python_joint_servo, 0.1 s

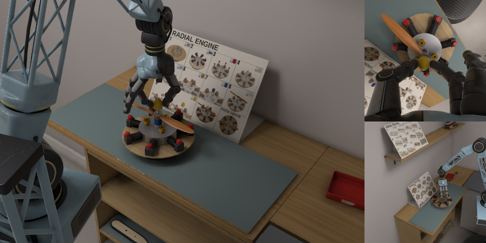R joints 32 15 20 123 -8 42 -122, 552 -130 1085, 0 0 -100, -41 91 0, 24, tips 0 -28 175, 30 96 176, 0 20 178, -30 95 176. Torso joints 560. Base. Camera -525 -553 1844, 77 24 -59, 31 -95 1
arm.servo_j([0.560, 0.263, 0.341, 2.153, -0.133, 0.741, -2.121])
arm.gripper.move(0.024)
arm.move_thumb(0.000, -0.028, 0.175)
arm.move_index(0.030, 0.096, 0.176)
arm.move_middle(0.000, 0.020, 0.178)
arm.move_ring(-0.030, 0.095, 0.176)
torso.move(0.560)
base.move(0.000, 0.000, 0.000)

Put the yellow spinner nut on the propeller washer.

arm.servo_j([0.549, 0.265, 0.335, 2.167, -0.152, 0.712, -2.101])
arm.gripper.move(0.009)
arm.move_thumb(0.000, -0.021, 0.174)
arm.move_index(0.030, 0.097, 0.176)
arm.move_middle(0.000, 0.009, 0.174)
